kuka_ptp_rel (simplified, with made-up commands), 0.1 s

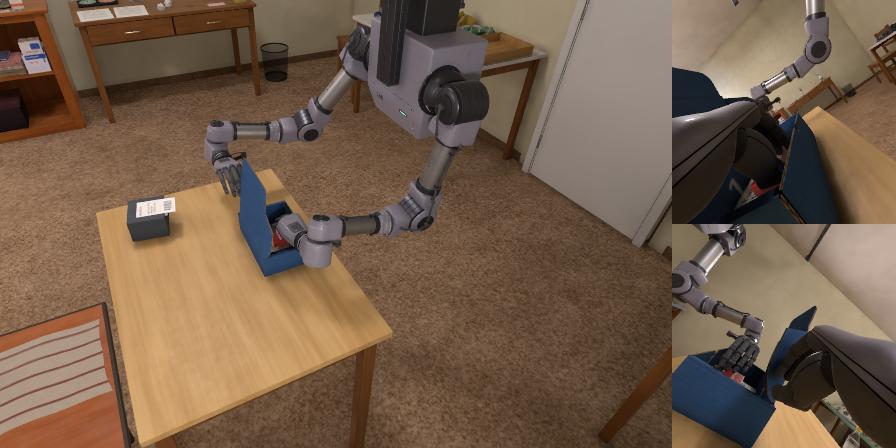R joints 24 19 76 106 -96 -80, 500 -155 878, -1 77 -64, -1 64 77, 12, tips 15 33 124, 21 57 124, 5 62 125, -12 62 121, -31 63 109. L joints 3 -7 102 67 -92 -75, 408 3 804, 4 -60 -80, -6 79 -61, 16, tips 16 -34 123, 22 -65 125, 5 -65 125, -12 -66 122, -32 -66 110. Torso joints 422. Base. Camera 762 985 1702, -35 -68 -64, -89 45 2

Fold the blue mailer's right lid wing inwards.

R: PTP_REL {A1 -2.44, A2 -0.14, A3 3.00, A4 0.83, A5 3.56, A6 0.40}
R: GRIP(14.8)
L: GRIP(37.7)
L: SET_thumb({thumb_x -0.6, thumb_y 1.2, thumb_z 0.1})
